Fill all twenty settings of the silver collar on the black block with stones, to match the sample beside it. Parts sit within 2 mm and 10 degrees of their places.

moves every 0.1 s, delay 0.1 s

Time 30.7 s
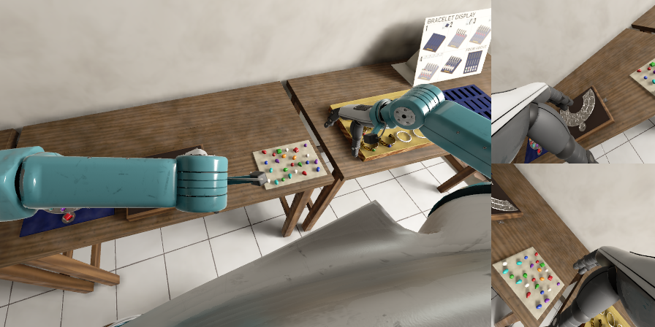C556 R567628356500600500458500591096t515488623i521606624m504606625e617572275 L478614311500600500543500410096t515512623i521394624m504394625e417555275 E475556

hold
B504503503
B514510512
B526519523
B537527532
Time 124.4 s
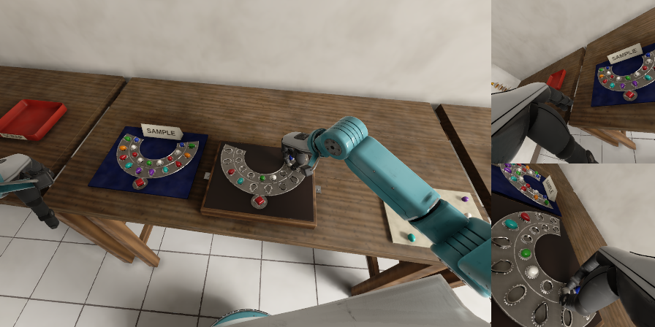C553 R532635351499600501447499585004t515532624i516558626m506543572e591596276 L407598303499600501553502415096t515512623i521394624m504394625e368555230 E488553

R500496500t500497500i500502499
R500493500t500497500i500503500
R500490499i499505500m500500501
R499489498t500499500
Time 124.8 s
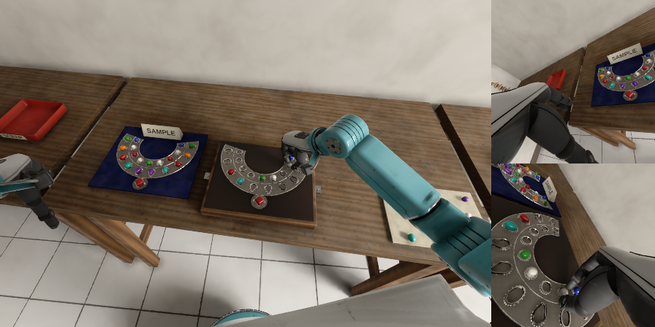C553 R532633351499600501447499585008t515529624i516560625m506543572e592596276 L407598303499600501553502415096t515512623i521394624m504394625e368555230 E488553

R499492499m500500502
Ri500502500
hold
hold
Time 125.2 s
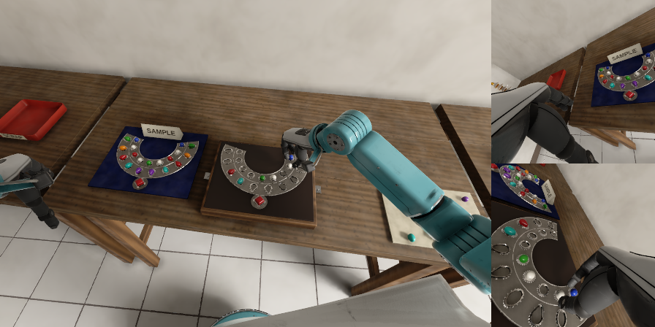C553 R531631351499600501447499585010t515528624i515564625m506543574e592595277 L407598303499600501553502415096t515512623i521394624m504394625e368555230 E488553

hold
Rt500505500i500495500
hold
Rt500505500i500495500
Rt500504500i501495500
Rt500504500i501495500
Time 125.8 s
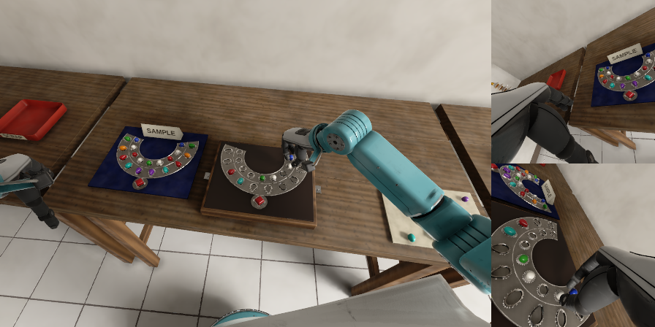C553 R531631351499600501447499585003t515533624i516559626m506543574e592595277 L407598303499600501553502415096t515512623i521394624m504394625e368555230 E488553

Rt500504500i501495500
Rt500504500i500495500
Rt500504500i500495500
Rt500504500
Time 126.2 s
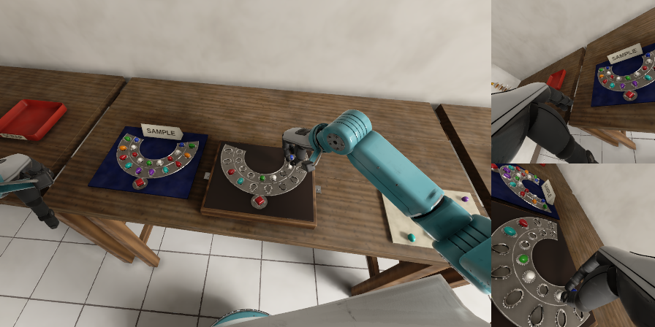C553 R531631351499600501447499585000t515538624i516554626m506543574e592595277 L407598303499600501553502415096t515512623i521394624m504394625e368555230 E488553

Rt500504500
R500502500t500502499i501496499
R500505500t500502499m500500499
R500507500t500502499m500500498
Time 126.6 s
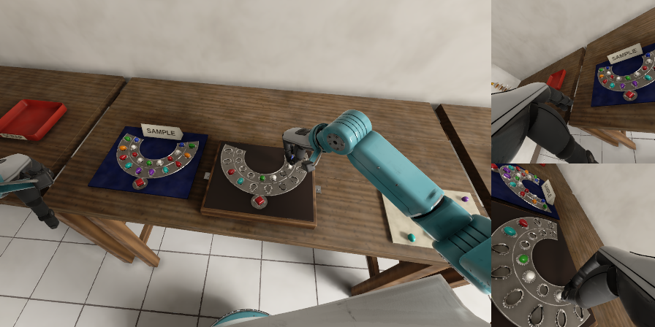C553 R531631351499600501447498585000t515539625i517551626m506543574e592596276 L407598303499600501553502415096t515512623i521394624m504394625e368555230 E488553

R500506500
R499504500
R499502501m500500499
R499501501
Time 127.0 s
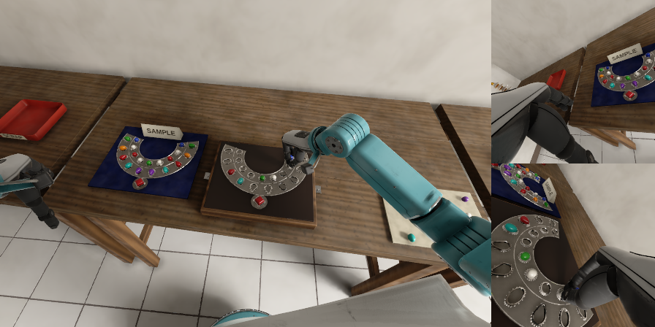C553 R531633351499600501447498585000t515539624i517551625m506543572e592596276 L407598303499600501553502415096t515512623i521394624m504394625e368555230 E488553

R499501499
R500501498
R502501498
hold
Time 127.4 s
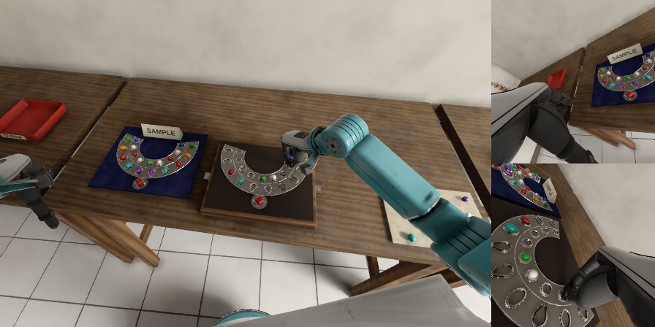C553 R531633351499600501447498585000t515539624i517551626m506543572e592596276 L407598303499600501553502415096t515512623i521394624m504394625e368555230 E488553

R502501501
R501501502
R500501501
hold
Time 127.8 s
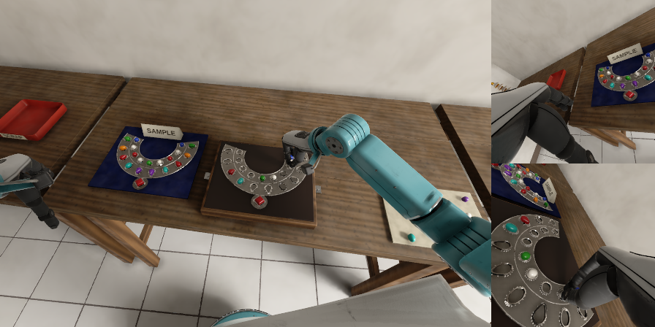C553 R532633351499600501447498585000t515539624i517551626m506543572e592596276 L407598303499600501553502415096t515512623i521394624m504394625e368555230 E488553

hold
R500496500t500502500i500499500
R501491500t500497500i499505501m500500501
R506486500500501500500t500492500i498514501m500500502
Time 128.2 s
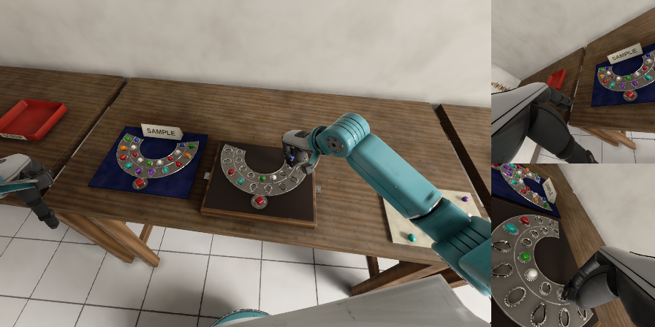C553 R532632351499600501447499585000t515539625i517551626m506543572e592596276 L407598303499600501553502415096t515512623i521394624m504394625e368555230 E488553

R515482500500503500500t500490500i498515501m500500503
R531480501500505500500t500492500i498513500m500500502
R545481501500506500500i499504499
R553484499500507500500
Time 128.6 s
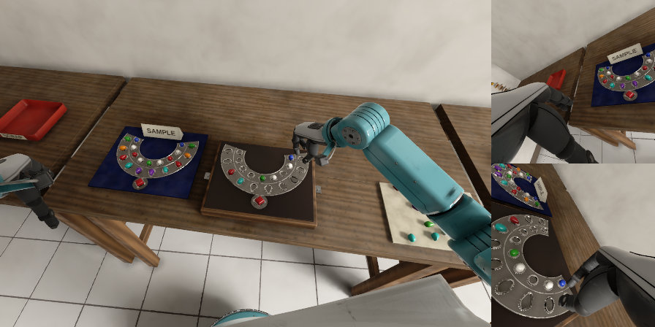C553 R543624351500600501453499588010t515529625i515565626m506543574e600591274 L407598303499600501553502415096t515512623i521394624m504394625e368555229 E488553

R555486498500507500500i500499499
R556489496500506500500
R556491494500506500500e530479476
R556493491500507500500e527480473
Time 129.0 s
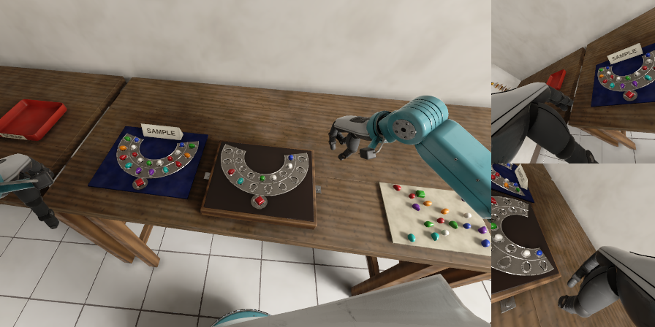C553 R567619349499600502461498592010t515529625i515564625m506544574e614583265 L407598303499600501553502415096t515512623i521394624m504394625e368555229 E488553

R556494489499507500500e524479472
R555496488499507500500e521480471
R555498486500507499500e515485470
R554500483500506499500e510492469
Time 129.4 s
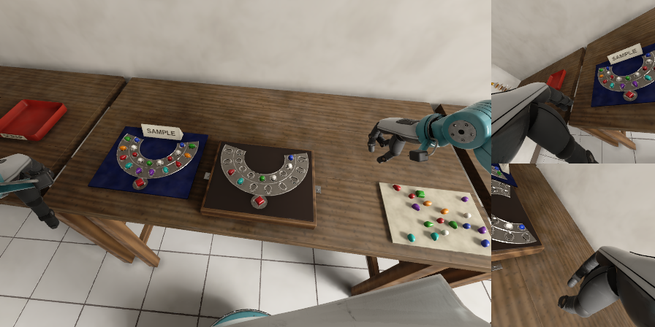C553 R590617344499600502471498596010t515529625i515564625m506544574e623575253 L407598303499600501553502415096t515512623i521394624m504394625e368555229 E488553

R554501481500506499500
R553504480500507500500
R552506478499507500500
R551508476499507499500
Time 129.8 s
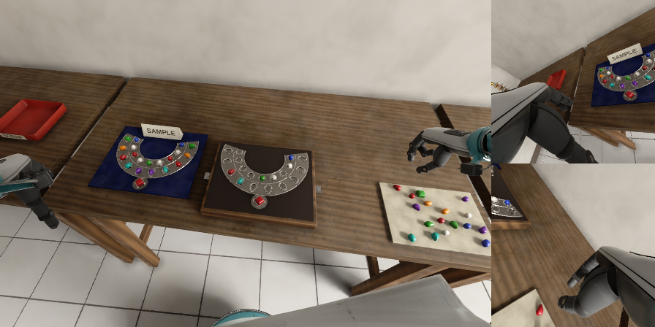C553 R612618335499600502480498598010t515529625i515564625m506544574e624575240 L407598303499600501553502415096t515512623i521394624m504394625e368555229 E488553

R550509474499507499500
R549511472500507499500
R548513471500506500500
R546517471500506500500
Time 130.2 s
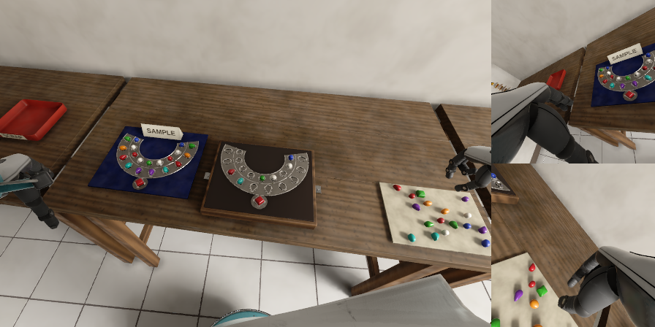C553 R633623324499600502489498599010t515529625i515564625m506544574e621576230 L407598303499600501553502415096t515512623i521394624m504394625e368555230 E488553

R541521472499506500500
R529522479499505499500
R516520488500504499500
R507513495
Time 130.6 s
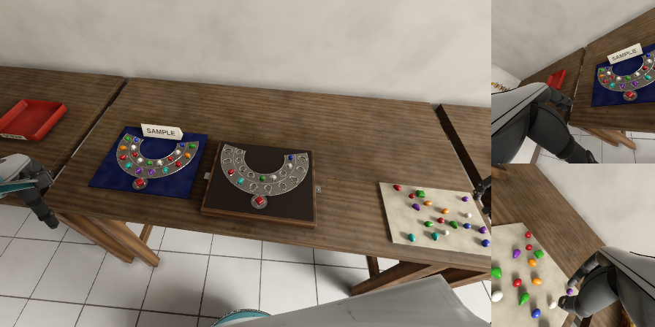C553 R645631315500600502496498600010t515529625i515564625m506544574e619579226 L407598303499600501553502415096t515512623i521394624m504394625e368555230 E488553

hold
hold
hold
R500508501
R500516501
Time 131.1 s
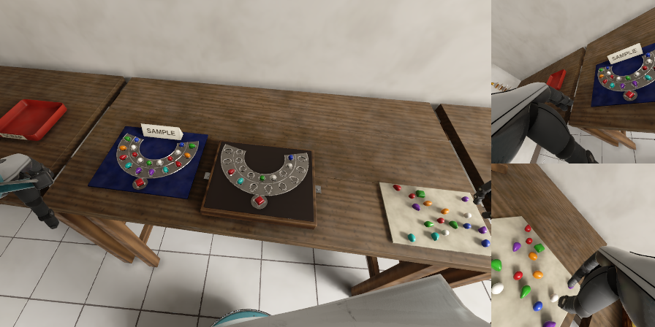C553 R646633315500600502497498600010t515529625i515564625m506544574e619579226 L407598303499600501553502415096t515512623i521394624m504394625e368555230 E488553

R500519501
R500517501
R501513501
R500510500
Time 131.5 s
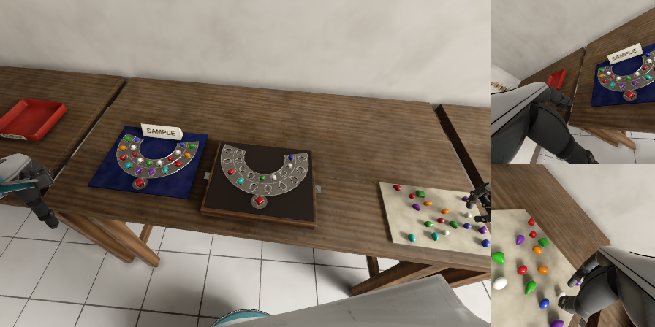C553 R646640315500600502497498600010t515529625i515564625m506544574e617582228 L407598303499600501553502415096t515512623i521394624m504394625e368555230 E488553

R500507500
R500505500
hold
hold
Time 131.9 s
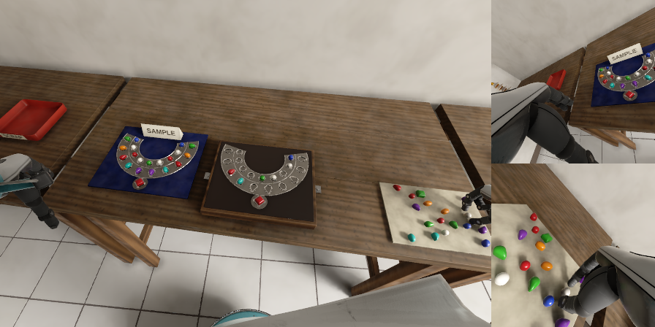C553 R646643315500600502497498600010t515529625i515564625m506544574e617583228 L407598303499600501553502415096t515512623i521394624m504394625e368555230 E488553

Rt500504500i500498500
Rt500506500i500495500
hold
Rt500507499i500495500
Rt500506499i500495500
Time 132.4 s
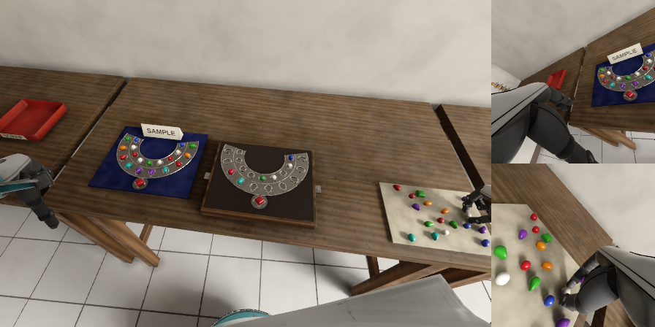C553 R646642315500600502497498600004t515533625i516560626m506543574e617583228 L407598303499600501553502415096t515512623i521394624m504394625e368555230 E488553

Rt500502499i500497500
Rt500502499i500498499m500500499
R500502500m500500498
Ri500499499
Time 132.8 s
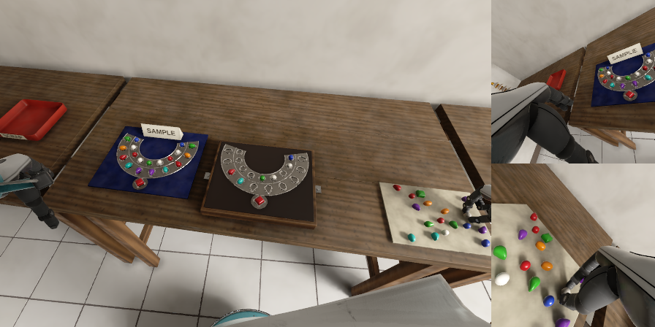C553 R646643315500600502497498600003t515533624i516559625m506544573e617583228 L407598303499600501553502415096t515512623i521394624m504394625e368555230 E488553

Rm500500498
hold
R500500500
R500499500
R500496500
R500493500
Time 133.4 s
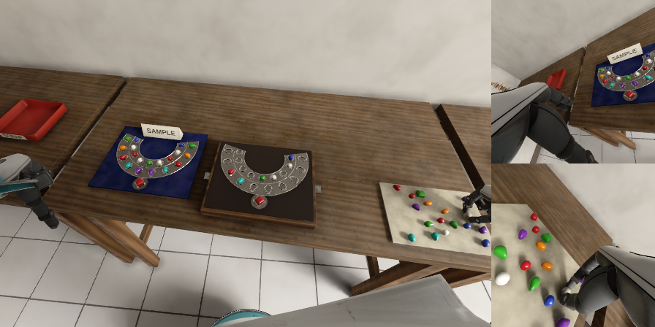C553 R646642315500600502497498600003t515533624i516559625m506544572e617582228 L407598303499600501553502415096t515512623i521394624m504394625e368555230 E488553

R500489500500499500500
R499486501500498500500
R495487501500497500500
R489491502500496500500
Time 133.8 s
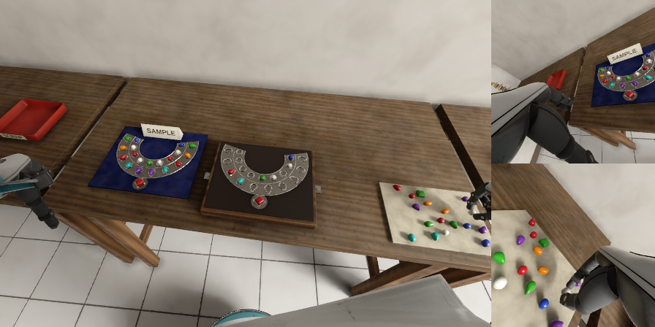C553 R645637315500600502494498600003t515533624i516559625m506544572e618581227 L407598303499600501553502415096t515512623i521394624m504394625e368555230 E488553

R476494504500495500500
R463494507499495500500
R453493509499495501500
R449491510500495501500
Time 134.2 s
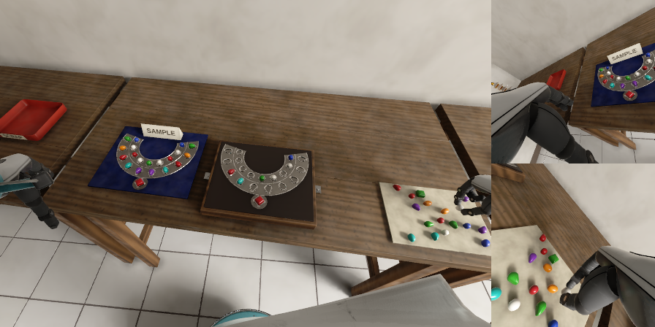C553 R632634318500600501487499599003t515533624i516559625m506544572e617581226 L407598303499600501553502415096t515512623i521394624m504394625e368555230 E488553

R447490510500495500500
R446490511500495500500
R446490511500495501500
R447490511501495501500
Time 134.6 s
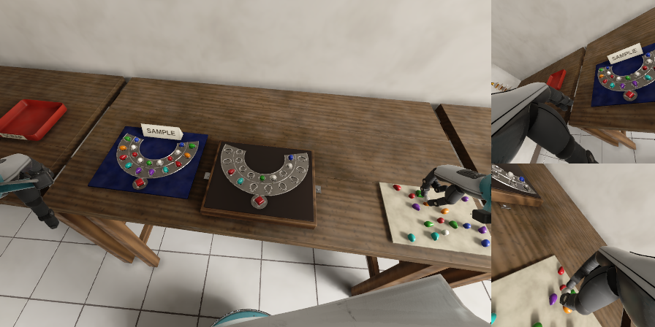C553 R609630322500600501480499598003t515533624i516559625m506544572e616583227 L407598303499600501553502415096t515512623i521394624m504394625e368555230 E488553

R447491510501495500500
R447492510500495500500
R447495511500495501500
R447498511500495501500
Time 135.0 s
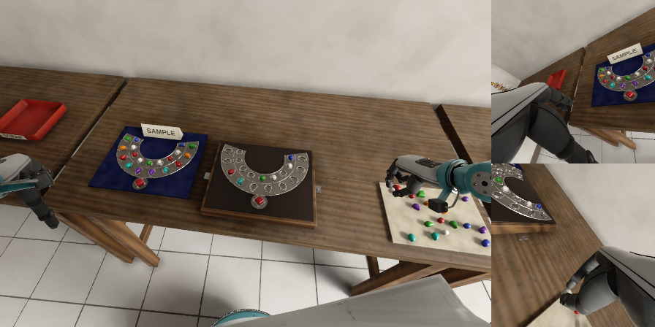C553 R587627327500600501473499596003t515533624i516559625m506544572e614587235 L407598303499600501553502415096t515512623i521394624m504394625e368555230 E488553

R447500510500495501500
R447500510500495500500
R446500510500495500500
R446499511500495501500
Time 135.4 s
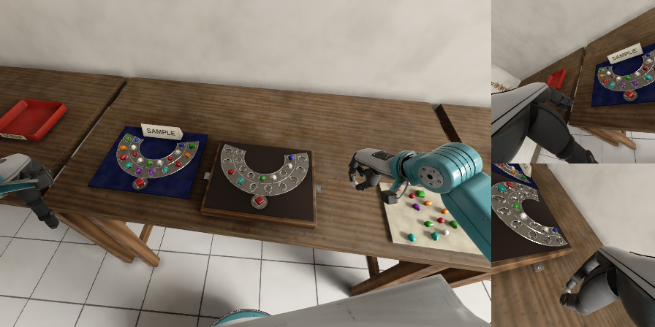C553 R565627331500600501467499594003t515533624i516559625m506544572e608594247 L407598303499600501553502415096t515512623i521394624m504394625e368555230 E488553

R447499511500495501500
R447500510500495500500e467518528
R447500510500495500500e463517526
R446500510500495501500
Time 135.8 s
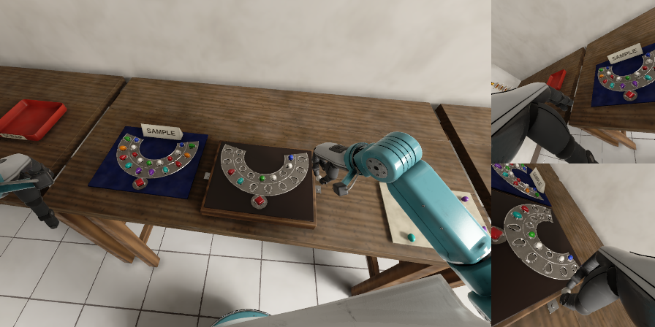C553 R542627336500600501460499592003t515533624i516559625m506544572e595601259 L407598303499600501553502415096t515512623i521394624m504394625e368555230 E488553

R447500510500495501500
R447500510501495500500
R447500511501495500500
R448501510500495501500
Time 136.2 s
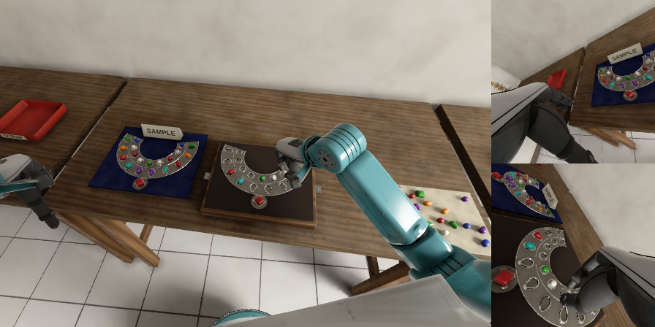C553 R520627340500600501454499589003t515533624i516559625m506544572e579605270 L407598303499600501553502415096t515512623i521394624m504394625e368555230 E488553

R456503508500495501500
R466505506500496500500
R478507504501497500500
R487508502501497501500
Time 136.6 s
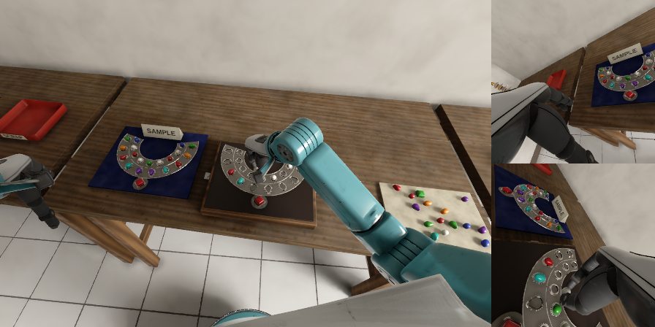C553 R505629343500600501448499586003t515533624i516559625m506544572e568605275 L407598303499600501553502415096t515512623i521394624m504394625e368555230 E488553

hold
R499502500
hold
hold
hold
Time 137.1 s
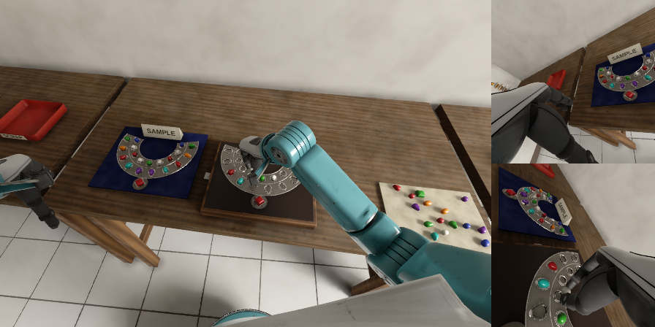C553 R504631343499600502447498585003t515533624i516559625m506544572e567605275 L407598303499600501553502415096t515512623i521394624m504394625e368555230 E488553

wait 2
R500504500
R500508500
R500509500
R500507500
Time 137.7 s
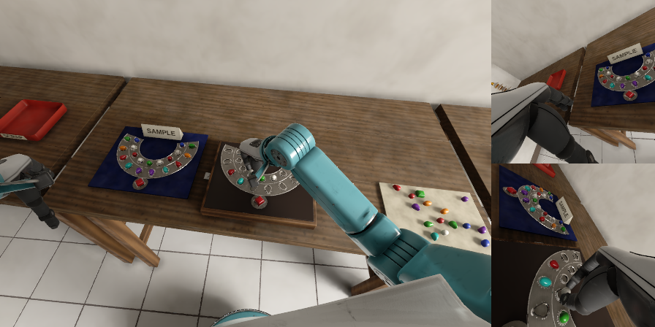C553 R504633343499600502447498585003t515533624i516559625m506544572e568605274 L407598303499600501553502415096t515512623i521394624m504394625e368555230 E488553

R500506500
R500505500
R500504500
R500503500
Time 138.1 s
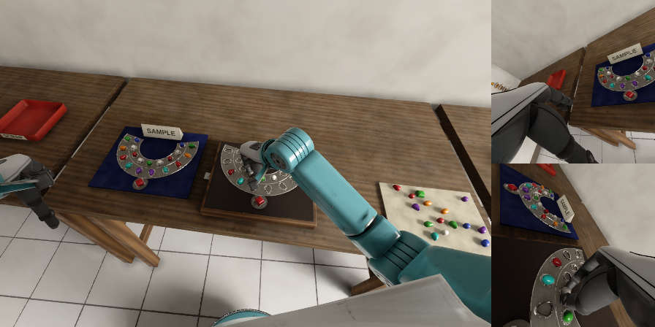C553 R504635343499600502447498585003t515533624i516559625m506544572e568605273 L407598303499600501553502415096t515512623i521394624m504394625e368555230 E488553

hold
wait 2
R500500500t500501500i500499500
Rt500499500i500501500
R500499500t500498500i500502500
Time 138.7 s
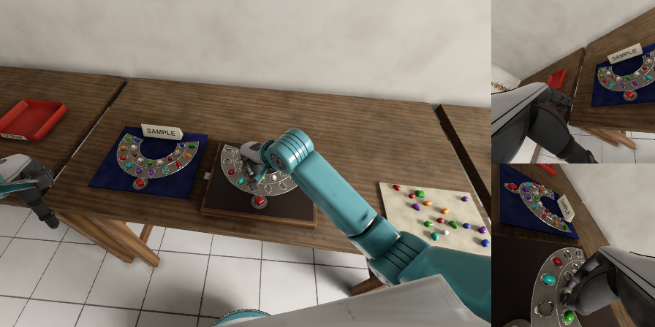C553 R504635343499600502447498585003t515533624i516559626m506544572e568605273 L407598303499600501553502415096t515512623i521394624m504394625e368555230 E488553

R500496500t500498500i500502500
R500492500t500497500i499503500
R500489500i499504500m500500501
R499489499m500500502
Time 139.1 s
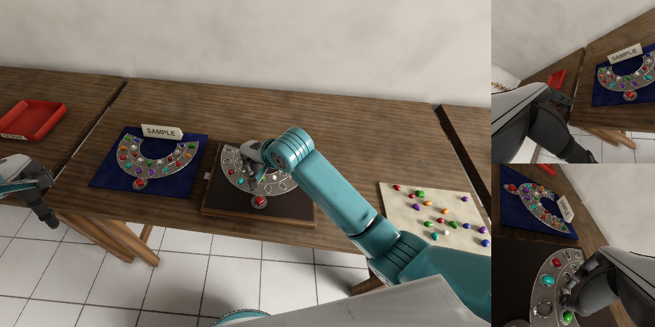C553 R504633343499600502447498585007t515531624i515562625m506544572e568605274 L407598303499600501553502415096t515512623i521394624m504394625e368555230 E488553

R499493500
R500497500
Ri500501500
hold
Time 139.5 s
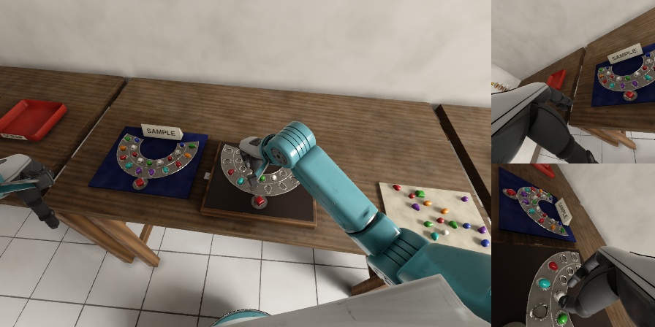C553 R503631343499600502447498585009t514530624i515564625m507544574e567605275 L407598303499600501553502415096t515512623i521394624m504394625e368555230 E488553

hold
Rt501505500i501495500
hold
Ri500495500
Rt500504500i500495500
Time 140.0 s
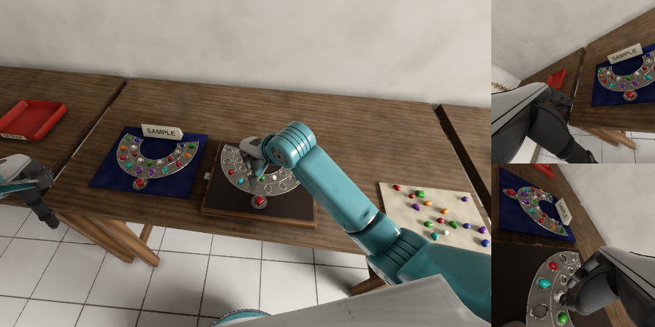C553 R504631343499600502447498585003t515534624i516560625m507544574e567605275 L407598303499600501553502415096t515512623i521394624m504394625e368555230 E488553

Rt500504500i500495500
Rt500504500i501495500
Rt500504500i501494500
Rt500504500i501495500
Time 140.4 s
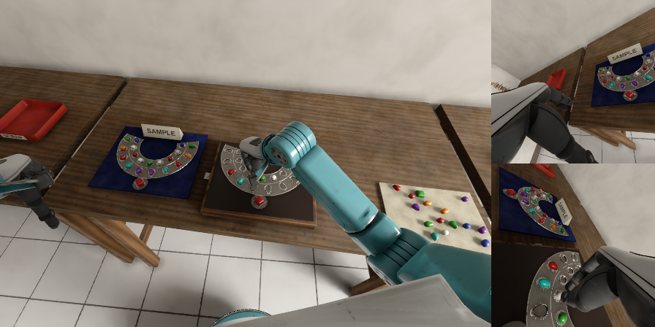C553 R504631343499600502447498585000t515538624i516555626m507544574e567605275 L407598303499600501553502415096t515512623i521394624m504394625e368555230 E488553

R500502500t500504500
R500505500t500501500i500497499
R500507500499500499500t500502499i500496499m500500499
R500506500t500502499
